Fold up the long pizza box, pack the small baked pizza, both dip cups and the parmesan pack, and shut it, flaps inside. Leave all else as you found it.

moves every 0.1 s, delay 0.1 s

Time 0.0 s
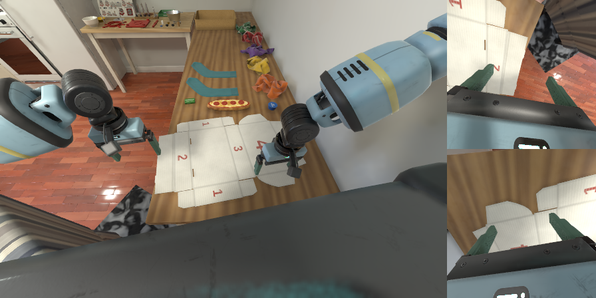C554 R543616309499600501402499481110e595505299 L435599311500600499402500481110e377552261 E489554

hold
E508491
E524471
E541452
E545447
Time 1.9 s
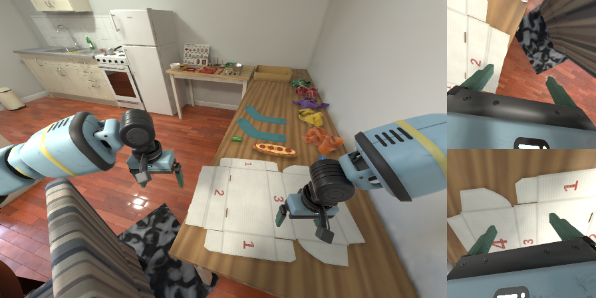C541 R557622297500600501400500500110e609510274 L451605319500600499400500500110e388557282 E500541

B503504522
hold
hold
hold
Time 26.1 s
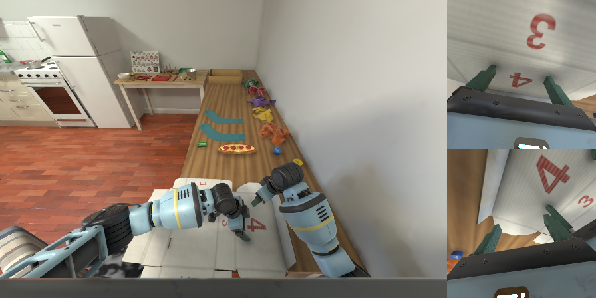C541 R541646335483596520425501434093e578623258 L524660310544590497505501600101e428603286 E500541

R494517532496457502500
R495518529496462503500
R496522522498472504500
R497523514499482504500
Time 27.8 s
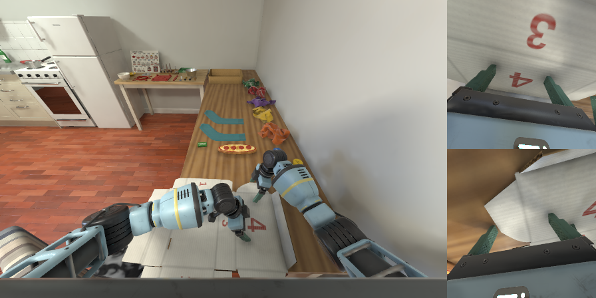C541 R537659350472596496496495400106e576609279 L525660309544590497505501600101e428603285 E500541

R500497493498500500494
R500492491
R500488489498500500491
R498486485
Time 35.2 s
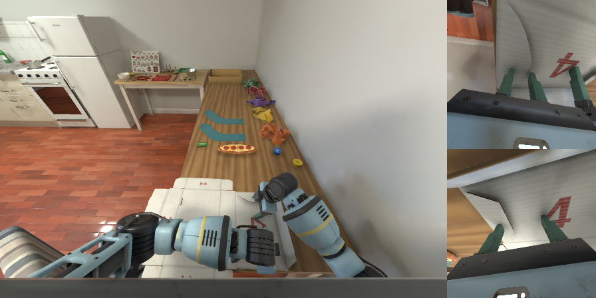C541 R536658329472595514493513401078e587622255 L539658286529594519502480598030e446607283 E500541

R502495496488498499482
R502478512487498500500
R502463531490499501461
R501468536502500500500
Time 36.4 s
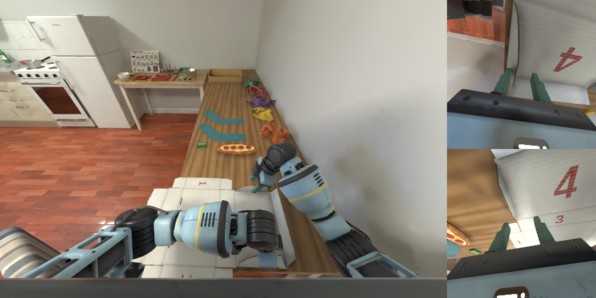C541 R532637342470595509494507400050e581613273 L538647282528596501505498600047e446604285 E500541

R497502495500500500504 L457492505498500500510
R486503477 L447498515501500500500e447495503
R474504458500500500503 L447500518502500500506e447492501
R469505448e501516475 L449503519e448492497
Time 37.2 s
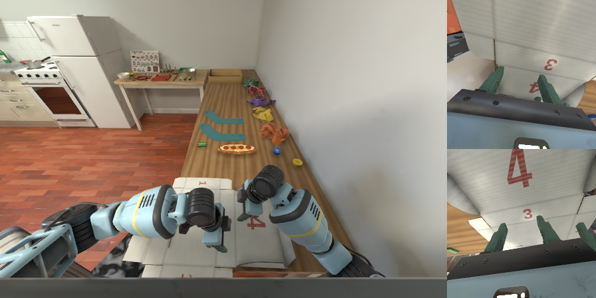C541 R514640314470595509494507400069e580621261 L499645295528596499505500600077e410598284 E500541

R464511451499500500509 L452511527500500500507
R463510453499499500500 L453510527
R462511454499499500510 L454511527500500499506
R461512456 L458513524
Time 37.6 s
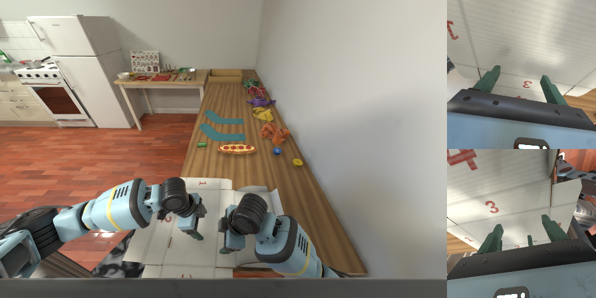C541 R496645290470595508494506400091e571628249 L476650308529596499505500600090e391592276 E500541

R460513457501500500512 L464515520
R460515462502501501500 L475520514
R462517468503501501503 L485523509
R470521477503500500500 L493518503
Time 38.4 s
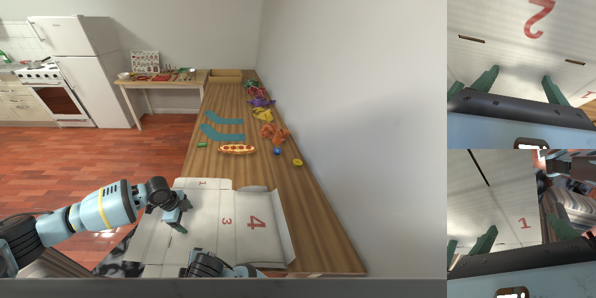C541 R474659270470594514493512401106e559631238 L464660315530595498505501600090e386592273 E500541

hold
R500500501
hold
R500500502 L499509500
R501500507 L499511501
R501501512500499500500 L499514501
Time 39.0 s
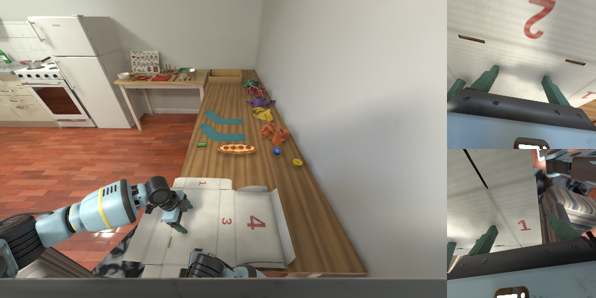C541 R474660270470594514493512401106e559631238 L464660315530595498505501600090e386592273 E500541

R501501514 L499515501
R500500512
R500497509
R500492508499500500496
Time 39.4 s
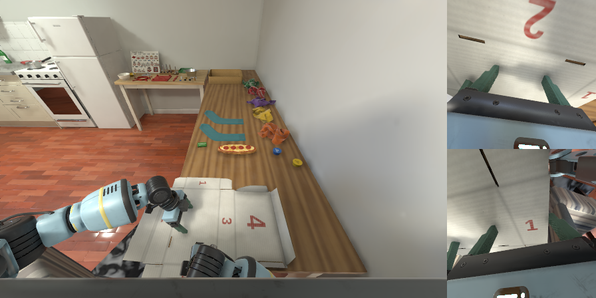C541 R474660275469594513495512401107e559631240 L464660316530595498505501600090e386592273 E500541

R500486509499500500500
R500482512499500500495
R500479516499501500500
R500479520499501500487
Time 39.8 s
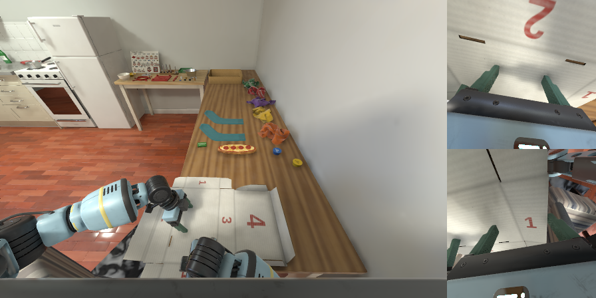C541 R474655276469595509496508400102e558630243 L464660316530595498505501600090e386592273 E500541

R500484522499501500500
R501491524499501500500
R501495525498501500500
R501497528497500500500
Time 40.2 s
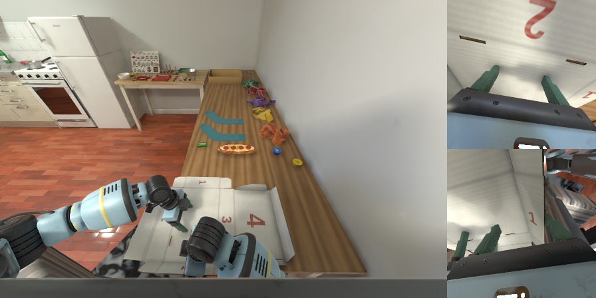C541 R474648283469595504496503400091e554627250 L464660316530595498505501600089e387592273 E500541

R500502529495499500500e492493515
R500508529493499499500e491493514
R500513527492499500500
R501517525493499500500
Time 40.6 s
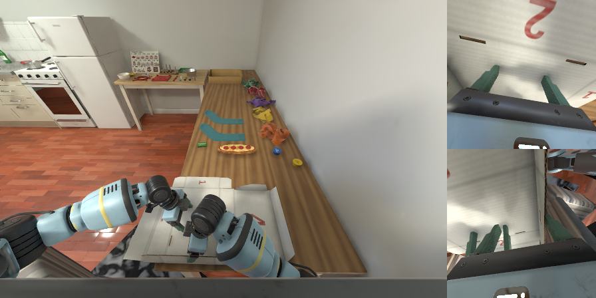C541 R474649293469595496498495400090e551625255 L464660316530595498505501600089e386592273 E500541

R501520520493499500500
R500520514494499500500
R500514509
R501511506501501499500
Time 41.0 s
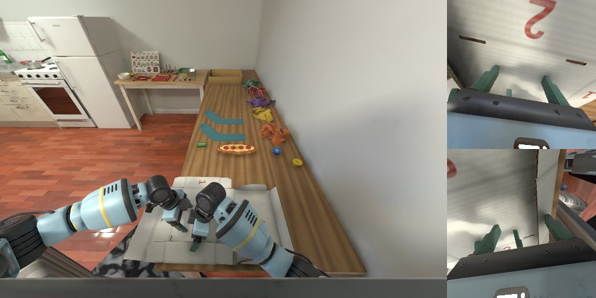C541 R474654300468593483500482402092e548622260 L463660317530595498505501600089e386592273 E500541

hold
hold
hold
hold
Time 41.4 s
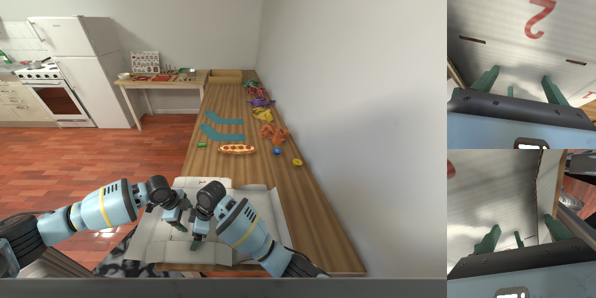C541 R474655300468593481500480402092e548622261 L464660317530595498505501600089e386592273 E500541

hold
hold
L500512499
R501512504504500499500 L500500504
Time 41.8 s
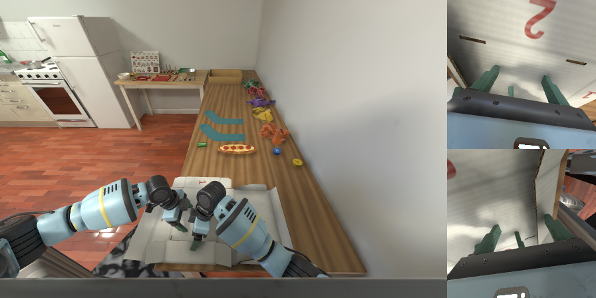C541 R474656300468593481500480402091e548622261 L464660316530595498505501600089e386592273 E500541

R502517503505500499500 L501488512501500500506
R502521502505501499500 L505485534500499500500
R503525501506501499500 L508490552498499500509
R503526501 L510496560497500499500e538494533
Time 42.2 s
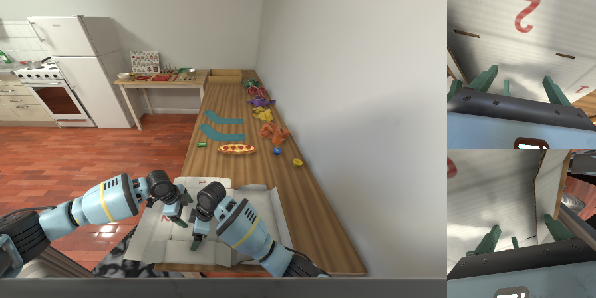C541 R474656301467593482500481402092e548622261 L464656323529596498504501600095e389591277 E500541

L509498560497500499505e542492532
R503525501506501497500 L508499556e544492529
L507500549498500500500
L505506539
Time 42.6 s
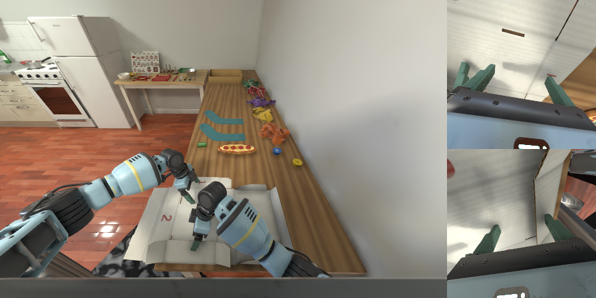C541 R474657300467592480501479402093e548622261 L469655347530595494504505600105e407588290 E500541

L504514530499499500500
L502517518
L500513508
L498509503
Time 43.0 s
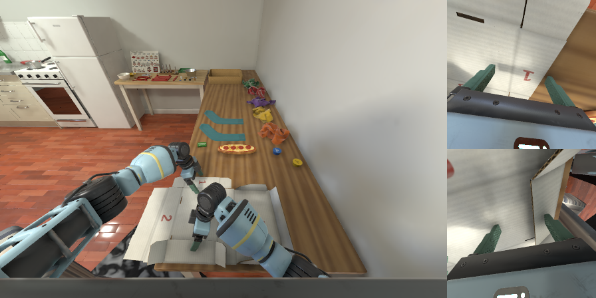C541 R474658301467593483501482402090e548622260 L471660360531595492504507600105e426586297 E500541

hold
hold
hold
L498505501499500500503
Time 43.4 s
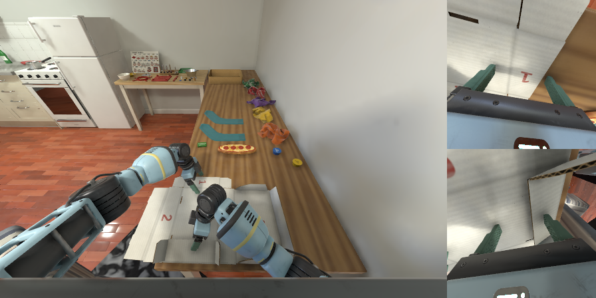C541 R474658301467593485501485401089e549622260 L471660361531595493504506600104e425587297 E500541

L498505501499500500503
hold
hold
L499504498
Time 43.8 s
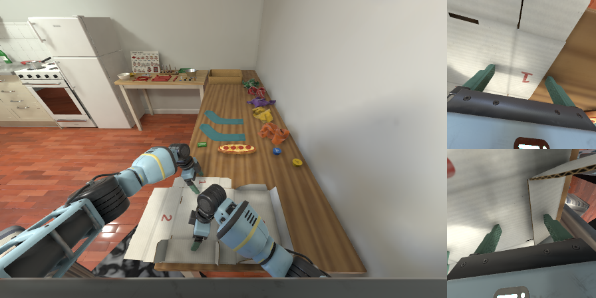C541 R474658301467593485501485401089e549622260 L471660360531595493504506600106e425587297 E500541

L498504493
L498503490
L499503488498500500497
L499500491
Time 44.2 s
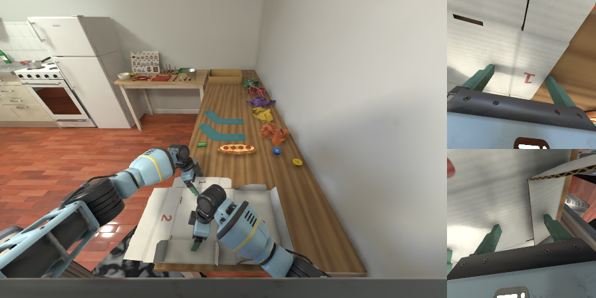C541 R474658301467593485501485401089e549622260 L470660358531595494504505600107e421588295 E500541

L499496492498500501493
L499491490
L499487486497500500493
L499485482
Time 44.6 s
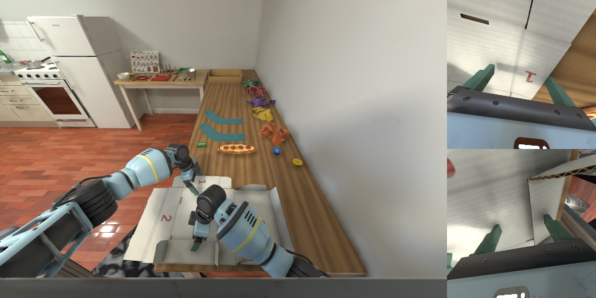C541 R474658300467593485501485401089e549622259 L470656357531595496504503600104e415587293 E500541

L499486477496500500486
L498491476
L498500474494501501476e485500495
L498503476493501501500
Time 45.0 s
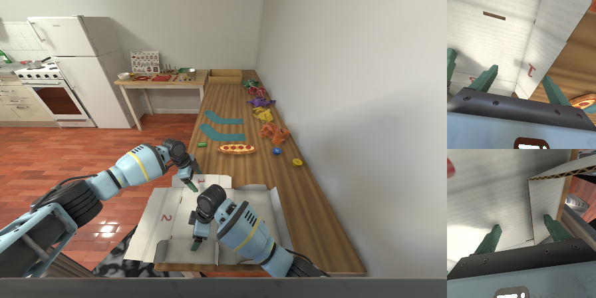C541 R474658301467593485501485401089e549623260 L470646353532595499503500600087e406585292 E500541

L498508475490501501470
L498513476487501502500
L498518477486502502482
L498524481488502501500
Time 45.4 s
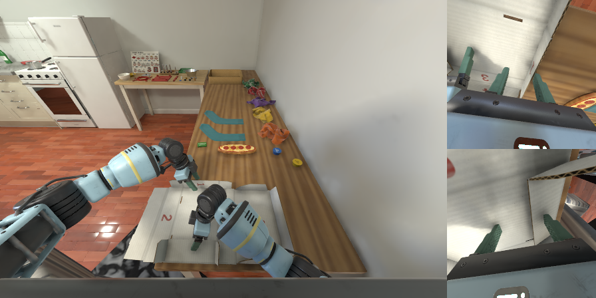C541 R474658301467593485501485401089e549622260 L470643346531595494504505600049e404584291 E500541

L498527484491501501492
L499529489492501501500
L500518493494501500500
L500517494495500500500
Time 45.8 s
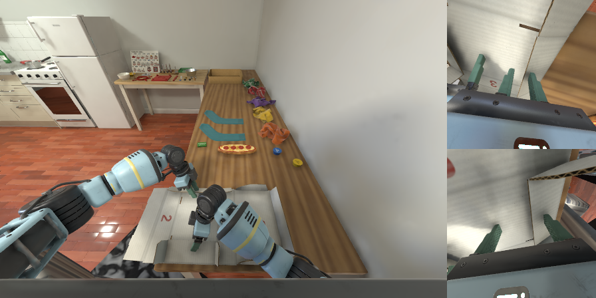C541 R474658300467593485501485401089e549623259 L470650339530594483506516599030e405587290 E500541

hold
L499514495
hold
hold
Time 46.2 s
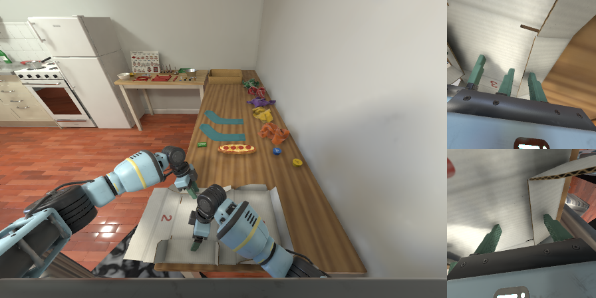C541 R474658301467593485501485401089e549623260 L470651339531593481506518598030e406588290 E500541

hold
hold
L499511497
hold
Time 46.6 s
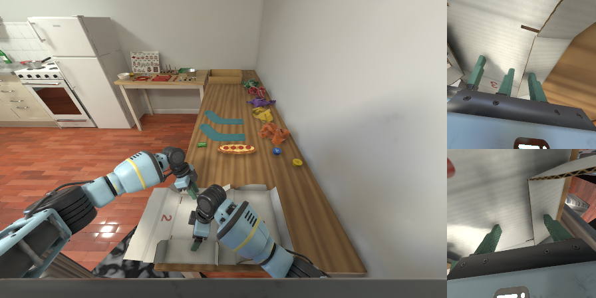C541 R474658301467593485501485401089e549623260 L470652339531593481506519598030e406588290 E500541

hold
R504509503508503498500 L499511498
R504497501515504497471 L499512498
R502482486520504498500 L499512497
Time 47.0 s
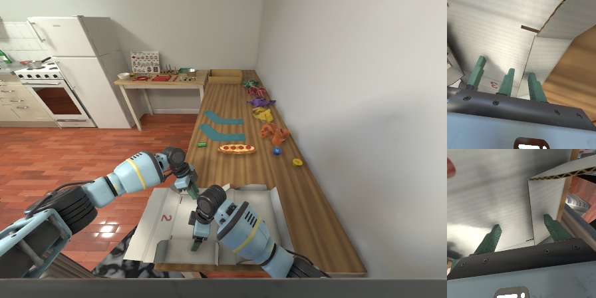C541 R474657301467594489500488401090e550623259 L470652339531593480506519598029e407588290 E500541

R500468471522504499460 L499513496
R499463464514502500470
R500466465503501500471
R512476467495500498500
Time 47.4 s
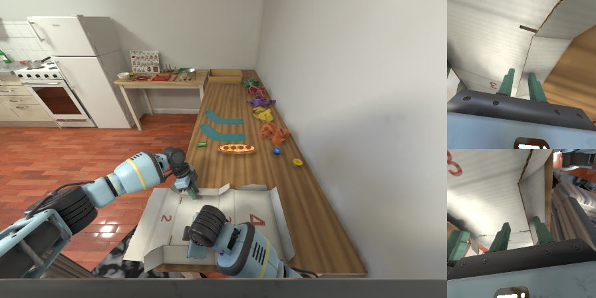C541 R475646291469594514495514401042e554627251 L470653339531593481506519598030e407588290 E500541

R527487468491499496486 L499512496
R536495469489498498500
R538498469487498502486e537504491
R538501469485497506500e554500498
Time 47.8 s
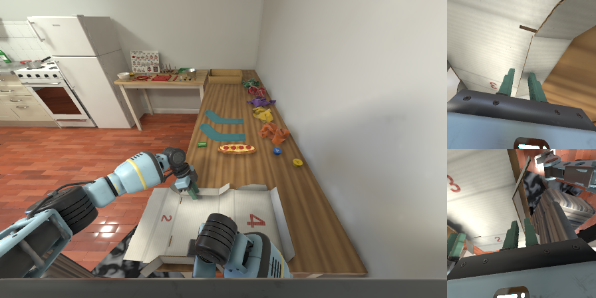C541 R486638275471596502497501400007e561629246 L470653339531593480506519598029e407588289 E500541

R538503470485497509500e563496499
R527513477490498506500e557493499
R514525488498500502500e541492497
R508532497504501500500e529495490
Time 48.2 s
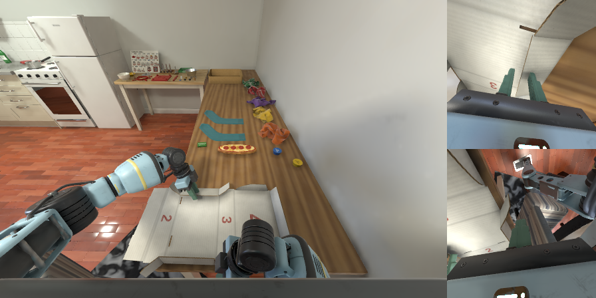C541 R498640265463592487500486401000e580627246 L470653339531593480506519598030e407588289 E500541

R509533500506501500500
R507522501505501500500
hold
hold
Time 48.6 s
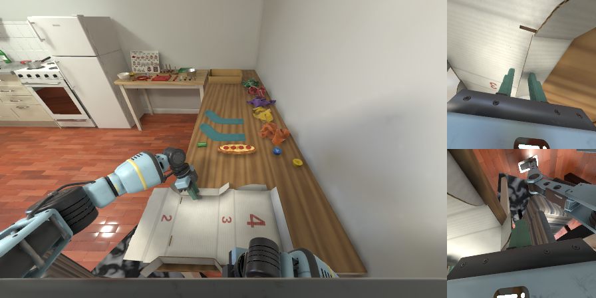C541 R502652265463593495498494400000e590626241 L470653339531593480506519598029e407588290 E500541

hold
hold
R500501500
hold
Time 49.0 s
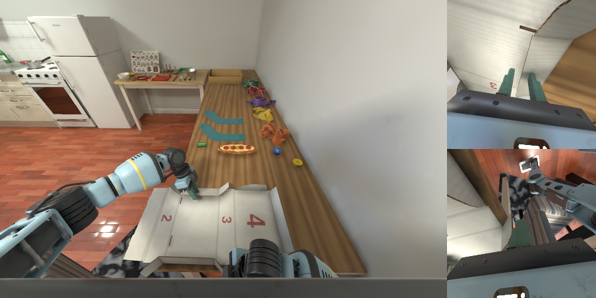C541 R502652265463593495498494400000e590626241 L470653339531593480506519598029e407588289 E500541

hold
hold
hold
hold
